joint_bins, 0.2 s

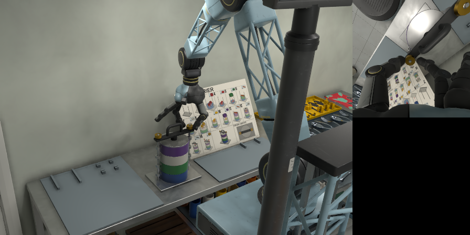R joints -7 23 -16 114 9 44 -52, 632 -69 235, -1 0 -100, 80 60 -1, 29, tips 0 -28 176, 30 125 157, 0 25 178, -30 123 159. Torso joints 553. Base. Camera -506 774 972, 74 -51 -45, -56 -83 2

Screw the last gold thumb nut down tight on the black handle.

129 128 128 129 130 127 128 35 128 124 127 128 128 128 128 126 128 128 128 128 128 128 128 128
